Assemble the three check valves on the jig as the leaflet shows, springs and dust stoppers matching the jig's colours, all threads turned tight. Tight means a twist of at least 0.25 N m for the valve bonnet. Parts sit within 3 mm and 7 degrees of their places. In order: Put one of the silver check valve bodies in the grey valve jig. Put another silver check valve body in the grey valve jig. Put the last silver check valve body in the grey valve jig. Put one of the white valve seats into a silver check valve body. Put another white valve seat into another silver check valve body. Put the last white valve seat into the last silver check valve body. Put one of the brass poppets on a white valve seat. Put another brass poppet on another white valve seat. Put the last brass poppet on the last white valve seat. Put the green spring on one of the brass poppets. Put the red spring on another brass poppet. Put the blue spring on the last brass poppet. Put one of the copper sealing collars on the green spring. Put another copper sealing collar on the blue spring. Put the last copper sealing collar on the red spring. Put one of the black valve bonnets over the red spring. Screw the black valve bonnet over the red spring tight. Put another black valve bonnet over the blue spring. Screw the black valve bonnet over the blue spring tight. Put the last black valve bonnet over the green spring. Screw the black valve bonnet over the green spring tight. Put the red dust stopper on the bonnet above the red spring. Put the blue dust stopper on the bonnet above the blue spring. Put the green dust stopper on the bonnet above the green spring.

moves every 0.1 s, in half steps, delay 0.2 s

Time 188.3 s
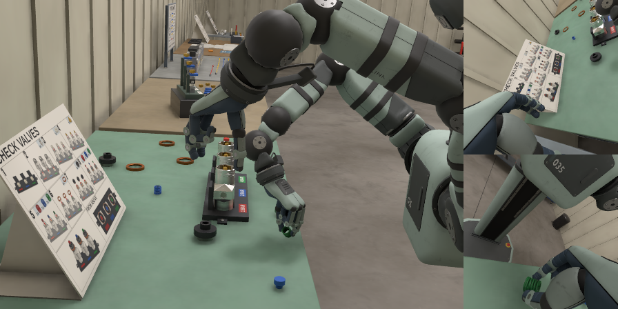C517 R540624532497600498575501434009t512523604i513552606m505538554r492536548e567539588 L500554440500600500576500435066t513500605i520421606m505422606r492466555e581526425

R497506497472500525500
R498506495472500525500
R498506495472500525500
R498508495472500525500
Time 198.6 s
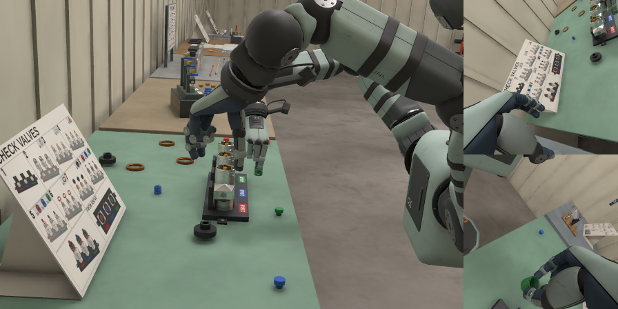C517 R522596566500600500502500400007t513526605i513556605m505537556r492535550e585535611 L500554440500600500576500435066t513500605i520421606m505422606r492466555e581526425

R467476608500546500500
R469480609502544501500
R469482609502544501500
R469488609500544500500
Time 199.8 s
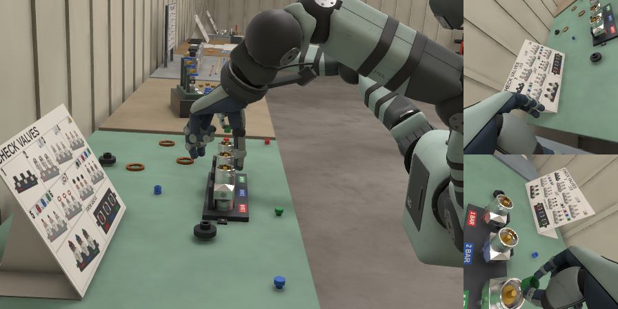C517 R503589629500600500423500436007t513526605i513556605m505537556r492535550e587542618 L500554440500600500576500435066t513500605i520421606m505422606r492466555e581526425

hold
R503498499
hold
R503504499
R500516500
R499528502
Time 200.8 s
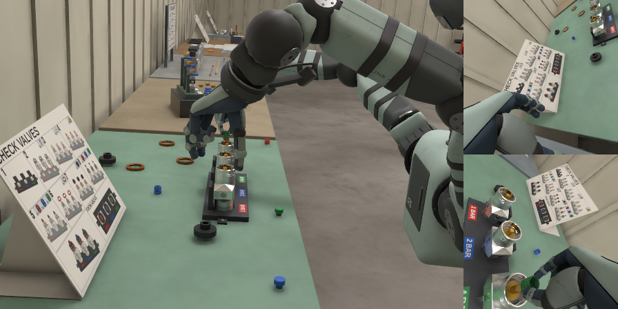C517 R502595630500600500423500436007t513526605i513556605m505537556r492535550e586545619 L500554440500600500576500435066t513500605i520421606m505422606r492466555e581526425

R501516498
R500512500
hold
hold
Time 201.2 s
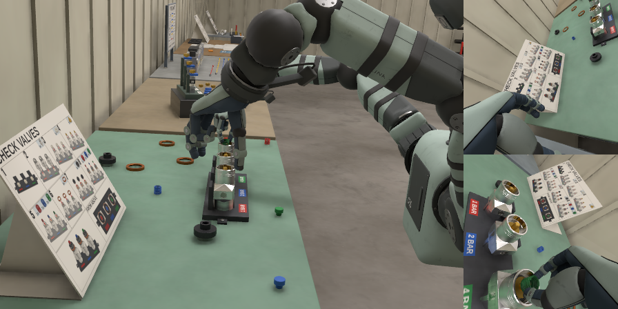C517 R502600630500600500423500436007t513526605i513556605m505537556r492535550e586547621 L500554440500600500576500435066t513500605i520421606m505422606r492466555e581526425

Rt501504499i500497500
Rt500501500i500499500
Rt500499500i500501500
hold
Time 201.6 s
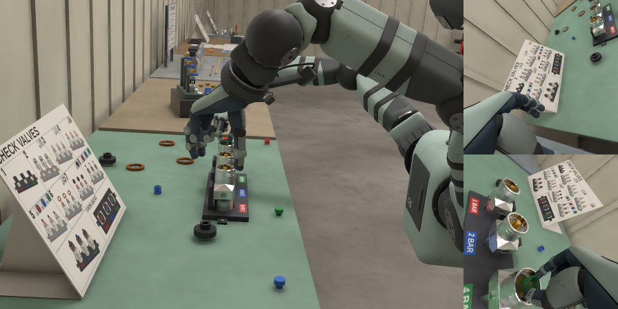C517 R502601630500600500423500436007t513526605i513555605m505537556r492535550e586547621 L500554440500600500576500435066t513500605i520421606m505422606r492466555e581526425

Rt500499500
Ri500502500
Rt500499500i500503500
Ri500504500
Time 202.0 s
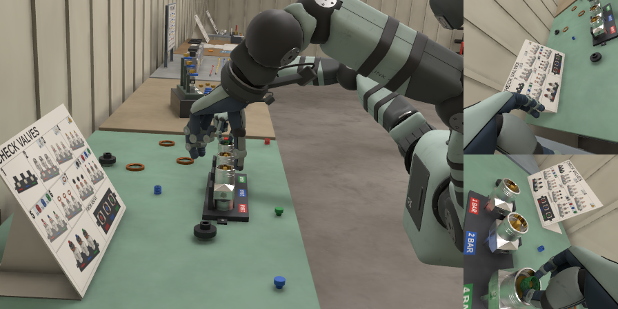C517 R502601630500600500423500436010t513524605i513555605m505537556r492535550e586547621 L500554440500600500576500435066t513500605i520421606m505422606r492466555e581526425

hold
Ri500504501
R501496498i500504501
R503482499i499505501
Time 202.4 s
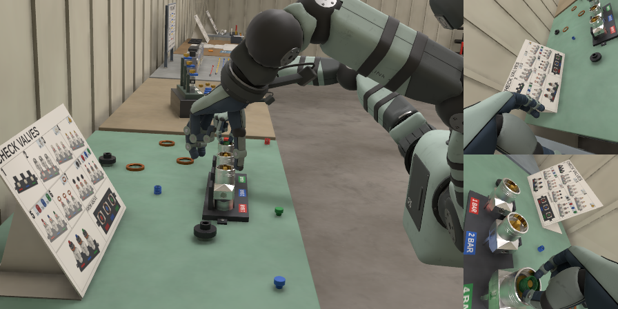C517 R502601630500600500423500436011t513523605i513556604m505537556r492535550e586547621 L500554440500600500576500435066t513500605i520421606m505422606r492466555e581526425

R507472503500502500500t500499500
R527476532500510500500t500495500i499504500m500500502r500500501e514498508
R552490565500518500500i500501500m500500504r500499503
R566506584500524500500i500499500m500500505r500499504
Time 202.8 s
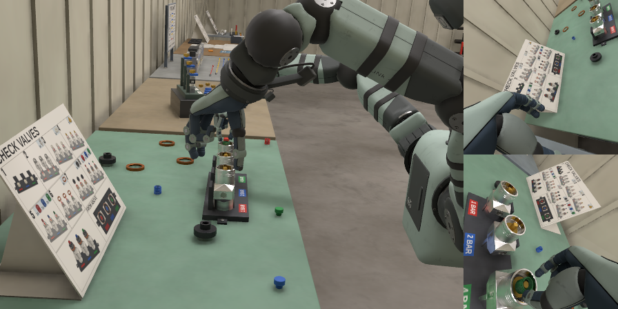C517 R502598631500600500422500437013t512523605i513561605m505537556r492535550e587546621 L499554440500600500576500435066t513500605i520421606m505422606r492466555e581526425

R570520590500524500500r500499504
R570526590500524500500m500500502
R566530588501526498500r500500502
R567532586501526498500m500500501
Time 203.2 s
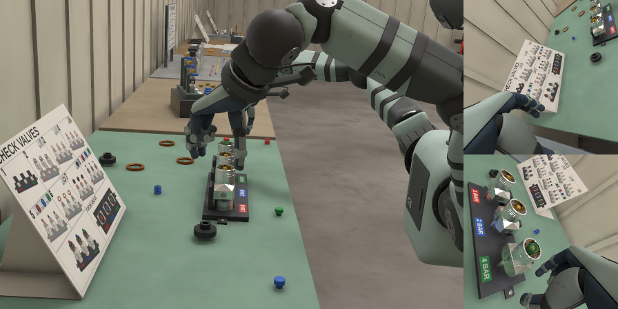C517 R515599647499600500413499450018t512519605i513561605m505537561r492534554e597547627 L500554440500600500576500435066t513500605i520421606m505422606r492466555e581526425

R567532586500524500500
R568534585500524500500
R566536584500526500500
R563540580502524501500
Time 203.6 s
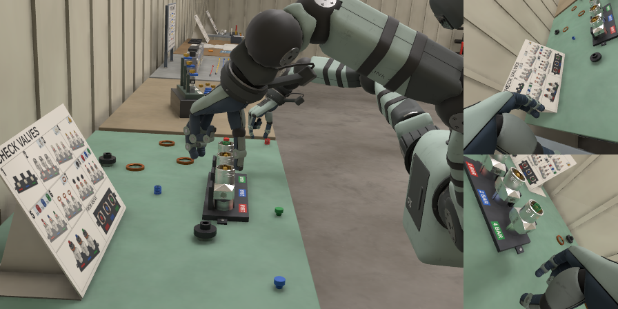C517 R529606667500600500405499468018t512518605i513561605m505537562r492534555e606551633 L500554440500600500576500435066t513500605i520421606m505422606r492466555e581526425

R557544573503522499500
R540540548501518498500
R520532524500512500500
R508518508
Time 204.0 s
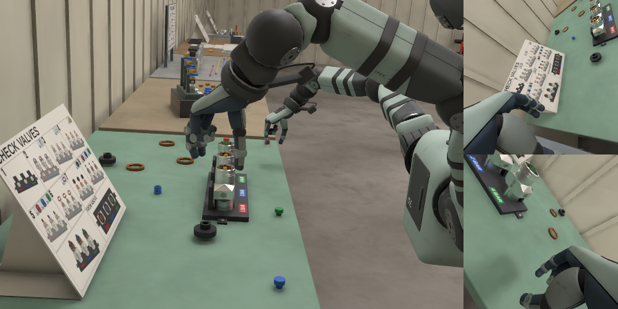C517 R543615685500600500401499485018t512518605i513561605m505537562r492534555e611558637 L500554440500600500576500435066t513500605i520421606m505422606r492466555e581526425

R504504500
hold
hold
hold
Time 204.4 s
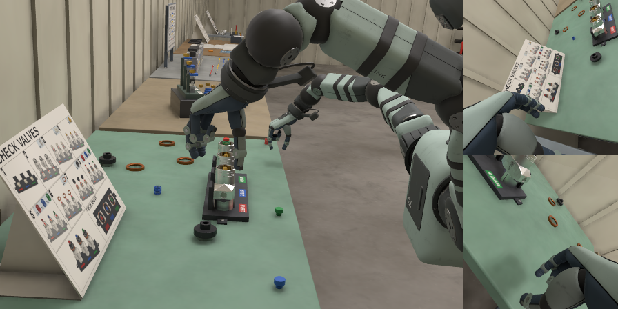C517 R545620689500600500400500491018t512518605i513561605m505537562r492534555e612561638 L500554440500600500576500435066t513500605i520421606m505422606r492466555e581526425

hold
R502496495
R501494492
hold
hold
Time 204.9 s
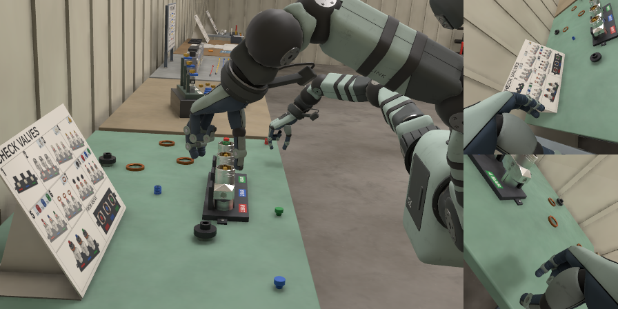C517 R545620688500600500400500491018t512518605i513561605m505537562r492534555e612561638 L500554440500600500576500435066t513500605i520421606m505422606r492466555e581526425

hold
B500498500
B502490500
B505478500
R502504505 B507466500
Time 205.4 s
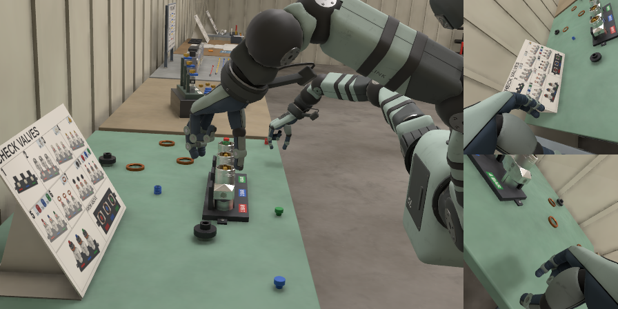C517 R545620688500600500400500491018t512518605i513561605m505537562r492534555e612561638 L500554440500600500576500435066t513500605i520421606m505422606r492466555e581526425

B509456500
B511449500
B511446499
B511445499
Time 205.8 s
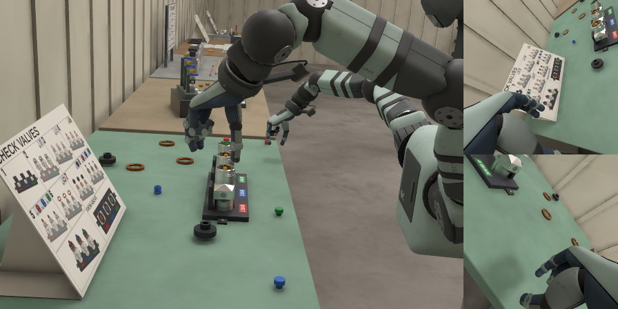C517 R544619701500600500400500491018t512518605i513561605m505537562r492534555e611561652 L498554454500600500576500435066t513500605i520421606m505422606r492466555e579526439

B511448500
B510454500
B508462500
B505473500
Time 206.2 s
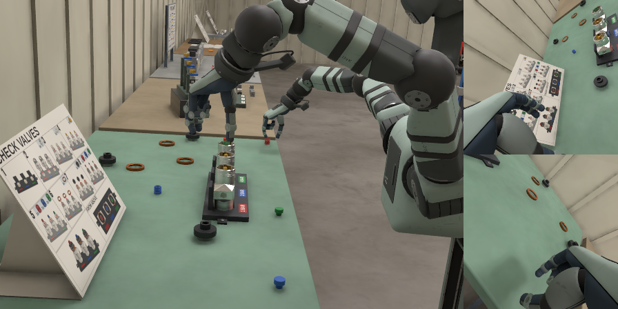C517 R542620727500600500400500491018t512518605i513561605m505537562r492534555e609561676 L496554479500600499576499434066t513500605i520421606m505422606r492466555e577526463

B503486500
hold
hold
hold
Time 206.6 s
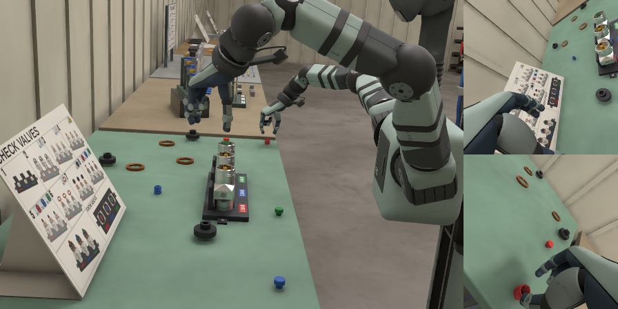C517 R541620740500600499400500491018t512518605i513561605m505537562r492534555e608561689 L495554493500600499575499434066t513500605i520421606m505422606r492466555e576526476

hold
hold
hold
hold
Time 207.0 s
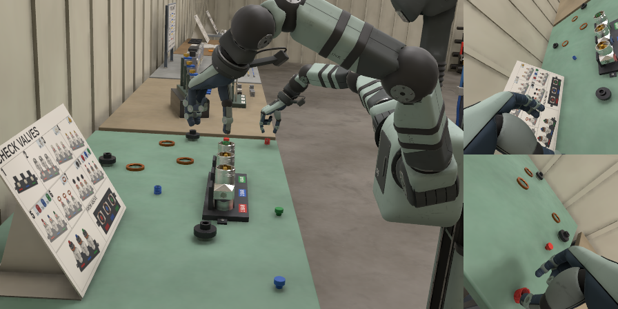C517 R541620738500600500400500491018t512518605i513561605m505537562r492534555e608561688 L495554491500600500576500434066t513500605i520421606m505422606r492466555e576526476

hold
hold
hold
R498508504
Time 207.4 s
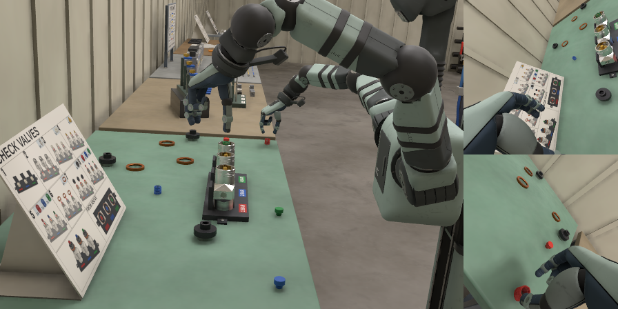C517 R541620739500600500400500491018t512518605i513561605m505537562r492534555e608561689 L495554491500600500575500434066t513500605i520421606m505422606r492466555e576526476

R493518510
R491532511
R491538511
R495534507
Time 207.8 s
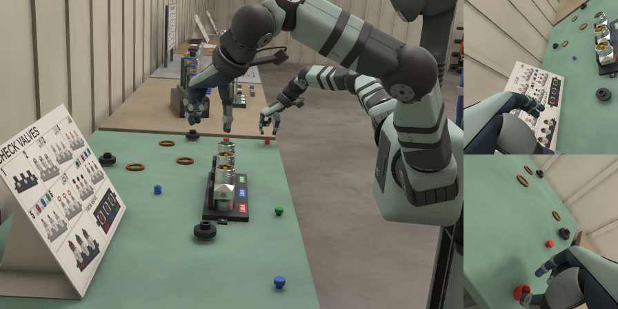C517 R540622740500600500400500491018t512518605i513561605m505537562r492534555e606562689 L495554491500600500576500434066t513500605i520421606m505422606r492466555e576526476

R500522500
R503510497
hold
hold
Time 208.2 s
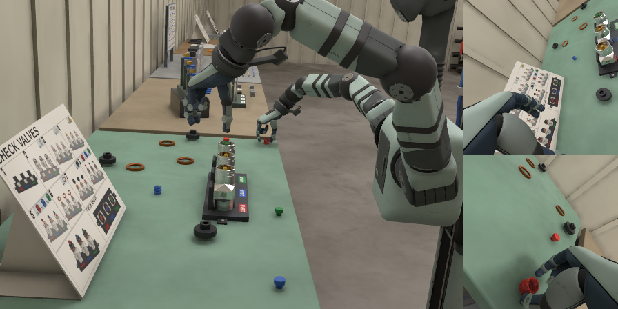C517 R538629742500600500400500491018t512518605i513561605m505537562r492534555e603567689 L495554492500600500575499434066t513500605i520421606m505422606r492466555e576526476

Rt500503500i500498500
Rt500507500i500495500
Ri500495500
Rt500506500i500494500
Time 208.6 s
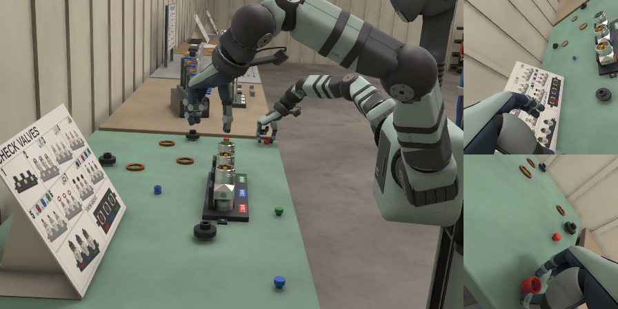C517 R538630742500600500400500491016t512520605i513560605m505537562r492534555e603567689 L495554491500600500575500434066t513500605i520421606m505422606r492466555e576526476

Rt500506500i500494500
Rt500504500i500496500
Rt501505498i501495498r500500499
Rt501506498i501495498m500500498r500500497
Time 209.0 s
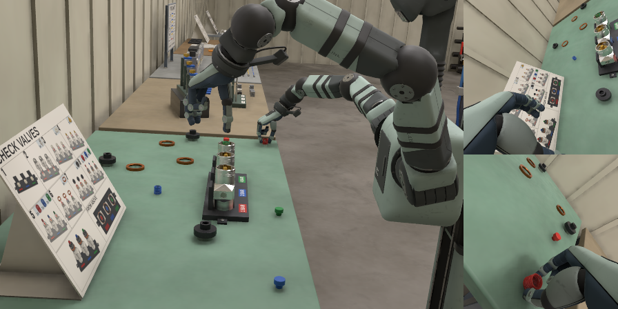C517 R538630742500600500400500491008t512526605i512555606m506537562r492534555e603567689 L495554491500600500575500434066t513500605i520421606m505422606r492466555e576526476

Rt501509498i501492498m500500497
hold
Rm500500497r500500498
Rt500508498i501492498
Rm500500497r500500498
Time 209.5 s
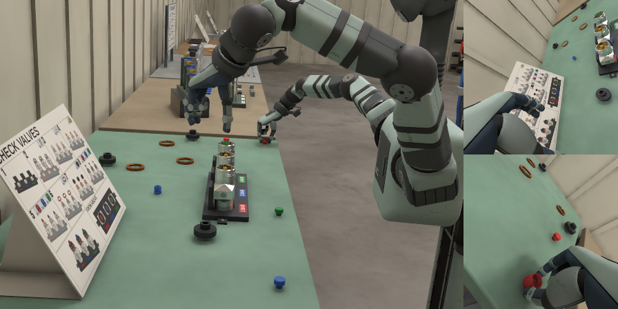C517 R538630742500600500400500491006t513527605i513555606m506537560r492534553e603567689 L495554491500600500575500434066t513500605i520421606m505422606r492466555e576526476

R501494498i501491498r500501498
R502478496
R500458489
R494440460
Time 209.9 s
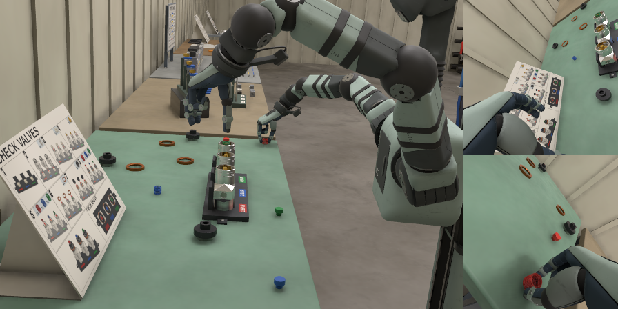C517 R538629742500600500400500491006t512527605i512554606m506537556r492535550e603567689 L495554491500600500575500434066t513500605i520421606m505422606r492466555e576526476

R488430429e536456494
R489438421e541470496
R491458426e534482498
R489468432e523500502
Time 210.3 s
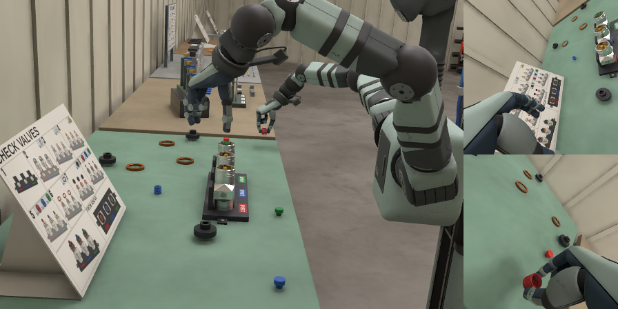C517 R536617732499600500400499491006t512527605i512554606m506537556r492535550e608560688 L495554491500600500575500434066t513500605i520421606m505422606r492466555e576526476

R484466418e515528511
R481462400e511540514
R481460389501498498500e502532510
R481462384e494516504
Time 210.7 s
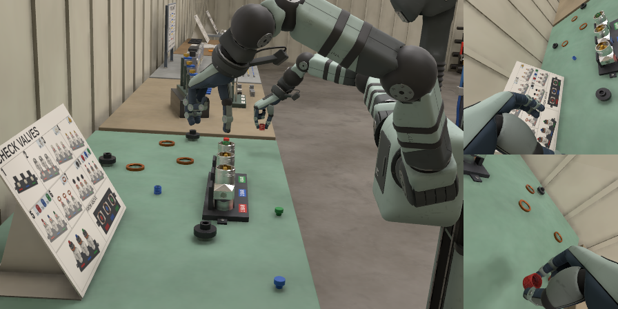C517 R532609715499600500400499491006t512527605i512554606m506537556r492535550e615561689 L495554491500600499575499434066t513500605i520421606m505422606r492466555e576526476

R479466384e487500499
R477466383e483482495
R477470383
R476474382
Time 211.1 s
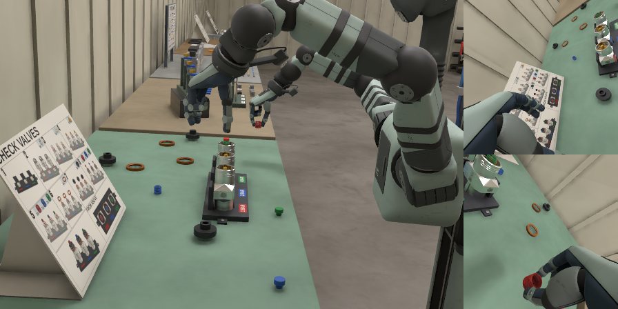C517 R527601690500600501400500490006t512527605i512554606m506537556r492535550e615565690 L495554491500600500575500434066t513500605i520421606m505422606r492466555e576526476

R476476380
R478478381
R477480383
R477482383499502502500
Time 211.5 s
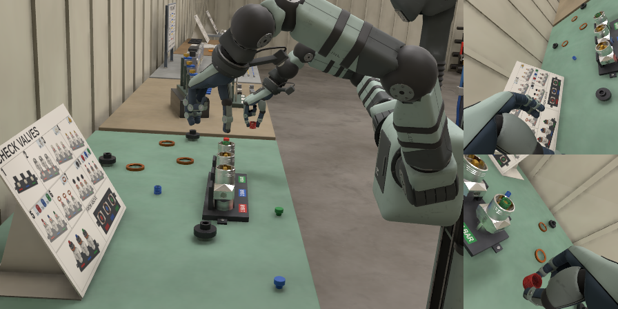C517 R522596664501600501400501490006t512527605i512554606m506537556r492535550e609556687 L495554491500600500575500434066t513500605i520421606m505422606r492466555e576526476

R477482383
R477484383
R476488382e438454438
R476490382e437460430
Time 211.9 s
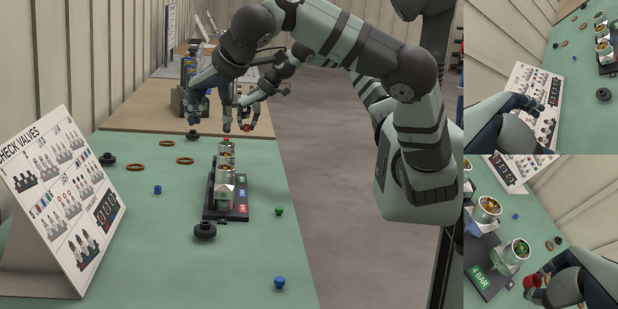C517 R516592638500600501400500491006t512527605i512554606m506537556r492535550e599542678 L495554491500600500576500434066t513500605i520421606m505422606r492466555e576526476

R477492383
R478492381
R478494381
R477496383
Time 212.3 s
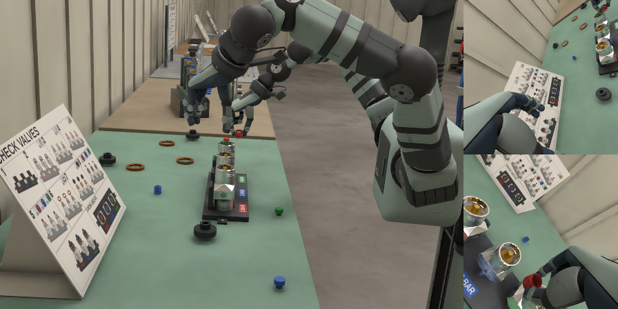C517 R510591612500600501400501491006t512527605i512554606m506537556r492535550e585532662 L495554491500600500575500434066t513500605i520421606m505422606r492466555e576526476

R479500386
R478502387
R483504409
R490502439
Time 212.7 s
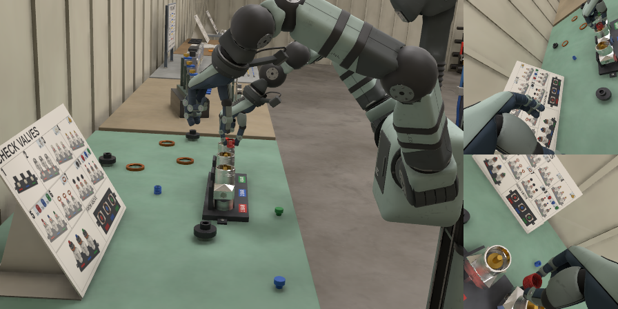C517 R505591586501600501400501491006t512527605i512554606m506537556r492535550e575527640 L495554491500600500576500434066t513500605i520421606m505422606r492466555e576526476

R496500470
hold
R503500503499498502500
hold
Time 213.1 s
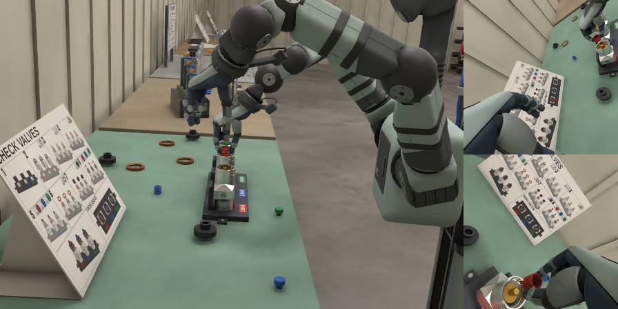C517 R502591573501600500400501491006t512527605i512554606m506537556r492535550e570527626 L495554491500600500576500434066t513500605i520421606m505422606r492466555e576526476

hold
R503508503
R503524508
R502532510
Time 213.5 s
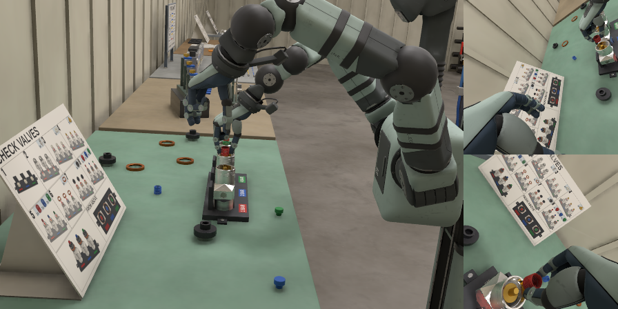C517 R502592574500600500400500490006t512527605i512554606m506537556r492535550e570527627 L495554491500600500575500434066t513500605i520421606m505422606r492466555e576526476

R500532509
R502526505
R504520502
R504514502499500502500
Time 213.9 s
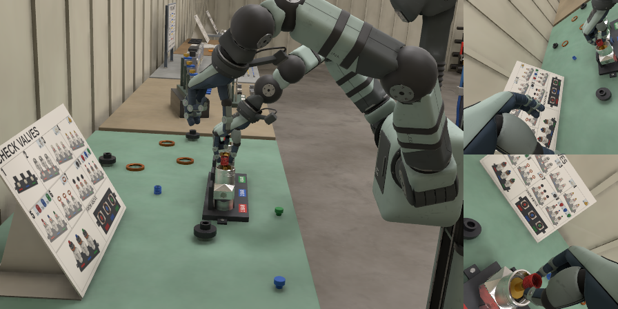C517 R502599575500600500400500490006t512527605i512554606m506537556r492535550e568529628 L495554491500600500575500434066t513500605i520421606m505422606r492466555e576526476

hold
hold
hold
hold
hold
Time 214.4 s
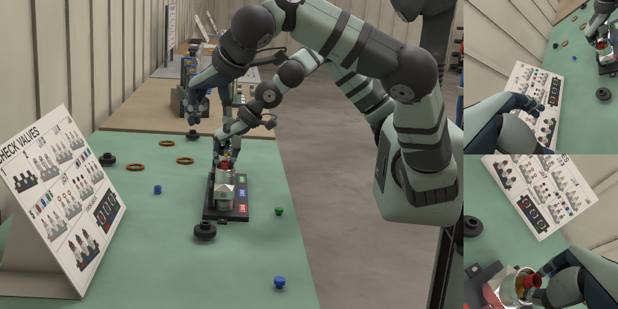C517 R502601575499600500400499490006t512526605i513554606m506537556r492535550e567530629 L495554491500600500575500434066t513500605i520421606m505422606r492466555e576526476

R502500505
hold
R502500505
hold
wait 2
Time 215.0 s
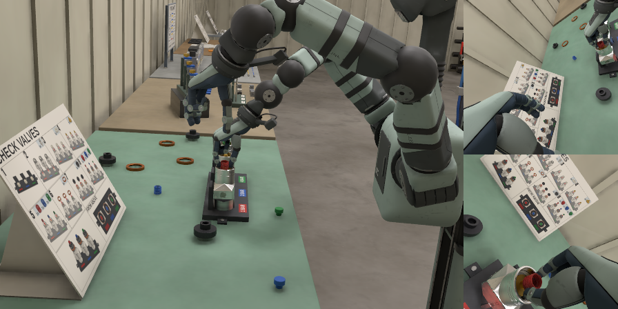C517 R502601576499600500400499490006t512526605i513554606m506537556r492535550e567530629 L495554491500600500575500434066t513500605i520421606m505422606r492466555e576526476

Rt500507498i501493498
Rt500503499i500497499
Rt500499500i500501500
hold
Rt500499500i500502500
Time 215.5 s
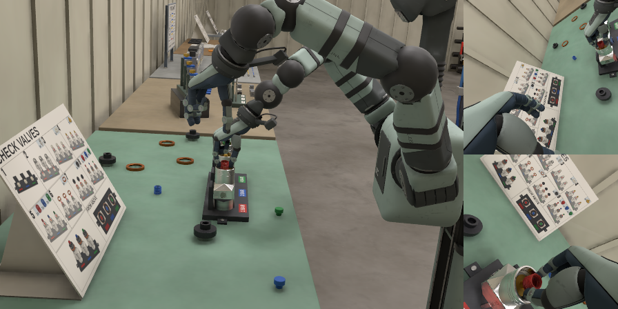C517 R502601576499600500400499490007t512526605i513554606m506537556r492535550e567530629 L495554491500600500575500434066t513500605i520421606m505422606r492466555e576526476

Rt500499500
Rt500497500i500504500
Rt500493500i500507500m500500501r500500501
Rt500493499m500500502r500499503
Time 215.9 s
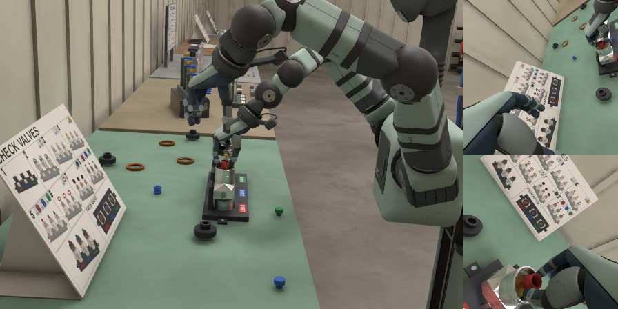C517 R502601576499600500400499490008t513525605i513554605m506537556r492535550e567530629 L495554491500600500575500434066t513500605i520421606m505422606r492466555e576526476

Rt499493499i499508500r500499504
Rt499493500m500500505r500499504
R503486503i499508501
R503468503t499497501i499503501r500500502
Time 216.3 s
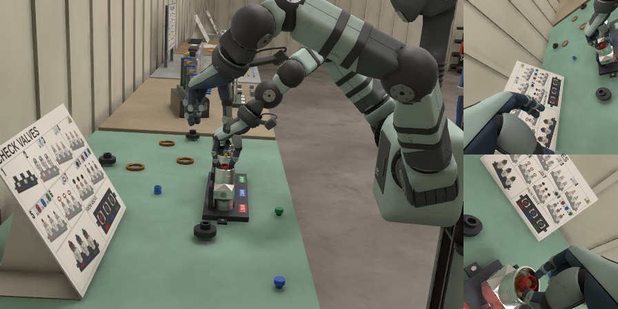C517 R502601576499600500400499490011t513523604i513556605m506537558r492534552e567530629 L495554491500600500575500434066t513500605i520421606m505422606r492466555e576526476

R502456501t500504500i500496500r500500501
R503452499t501507499i501492499m500500498r500500498
R504466500t500501500i500499500m499500501r500500501
Ri500501500r500500501
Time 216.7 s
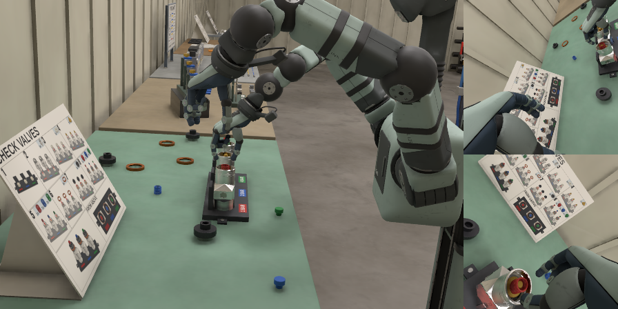C517 R502595576499600500400499490016t512520604i512560605m506537562r492534555e569528629 L495554491500600500575500434066t513500605i520421606m505422606r492466555e576526476

Ri500501501m500500502
hold
R501498503t500498500i500501500
R489496510t500497500i500502500
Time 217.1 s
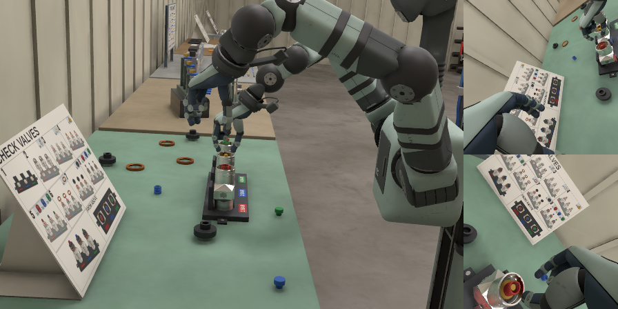C517 R502591576499600500400499490014t513521604i513558605m505536562r492534556e571526629 L495554491500600500575500434066t513500605i520421606m505422606r492466555e576526476

R470494519500498500500
R440498537500494500500i500502500
R414506552500490500500
R402524559498490499500e453550508
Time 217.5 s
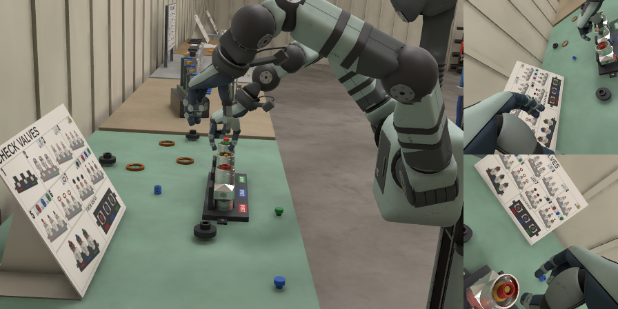C517 R499591578499600500401499490017t512519604i513560606m506537563r492534556e570527629 L495554491500600500575500434066t513500605i520421606m505422606r492466555e576526476

R400538558500490500500e447560501
R405552556500488500500
R414562552500488500500
R422576547499490502500
